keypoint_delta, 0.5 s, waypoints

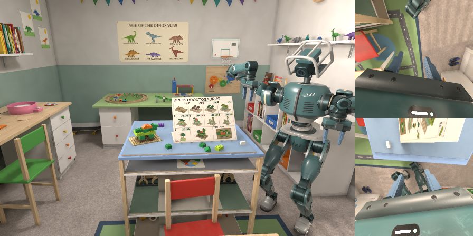R 463 306 1379, -2 100 2, -35 -2 94, 54. L 801 453 1012, 0 100 1, 94 0 -33, 54. Base. Camera 584, 0 31 95, 100 0 0

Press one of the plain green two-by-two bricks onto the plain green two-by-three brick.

R499500500501500500502500501 L500500500499499499500499500 B557525434
